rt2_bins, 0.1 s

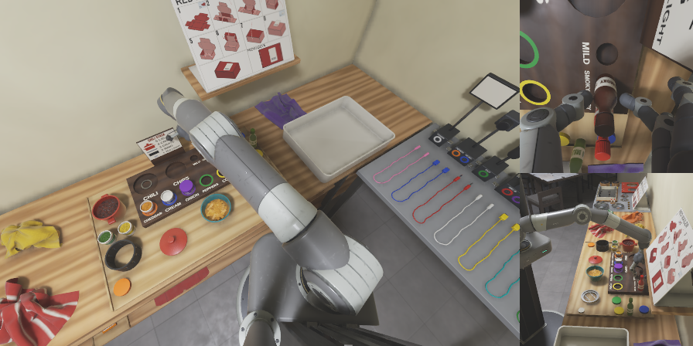R 632 472 103, 7 -10 -99, 83 56 0, 40, tips 0 -33 176, 30 96 176, 0 30 178, -30 99 175. Base. Camera 7 160 923, 51 2 -86, 4 -100 0

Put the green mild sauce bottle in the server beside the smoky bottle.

0 128 128 128 128 128 128 177 128 128 128 128 134 124 128 128 128 128 129 127 128 128 128
